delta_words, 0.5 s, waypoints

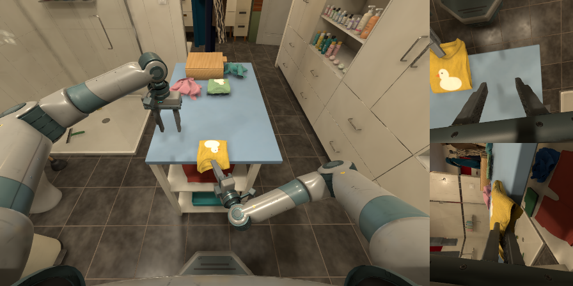R -5 629 401, -34 16 92, 0 98 -17, 8. L -186 494 492, 0 100 0, -100 0 0, 60. Base. Head 0 50. Camera 637, 0 77 64, 100 0 0

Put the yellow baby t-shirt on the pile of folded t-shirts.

R right 4 up 92 away 25 tipaway 5 close 2 L right 0 B500500500 E499500
